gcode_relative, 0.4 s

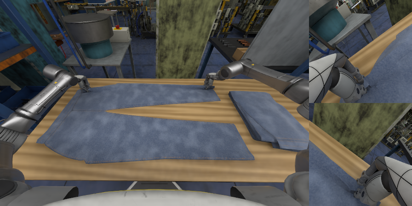R 735 -390 20, 0 1 -100, 100 0 0, 0, tips 17 40 134, 26 54 136, 7 53 135, -11 52 132. L 705 489 21, 0 0 -100, -100 0 0, 0, tips 17 -42 133, 26 -56 136, 4 -52 134, -11 -50 131. Base. Head 0 49. Camera 134 0 525, 66 0 -75, 0 -100 0

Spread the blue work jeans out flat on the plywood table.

T1 G91 G1 X-10.4 Y-0.1 Z34.6
T2 G91 G1 X-9.0 Y0.7 Z30.4
